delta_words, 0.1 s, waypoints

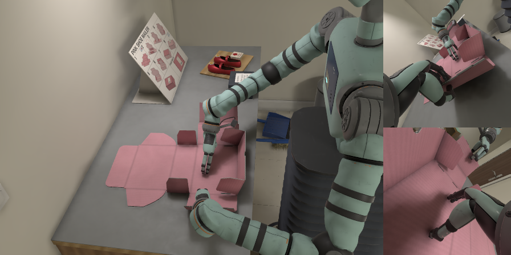R -14 925 895, -11 99 2, -27 -1 -96, 81, tips 13 -7 102, 18 89 104, 3 91 105. L -34 862 643, -5 97 26, 19 26 -95, 0, tips 14 -28 89, 18 -41 89, 5 -37 58. Base. Camera 937, -5 64 76, 100 8 0

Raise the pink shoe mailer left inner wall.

R down 11 away 1 tipaway 1 tipright 1t504501500i499500500m500500501 L right 10 up 40 away 50 tipnear 13 tipright 3t502492497i500505498m500500498 B500500500
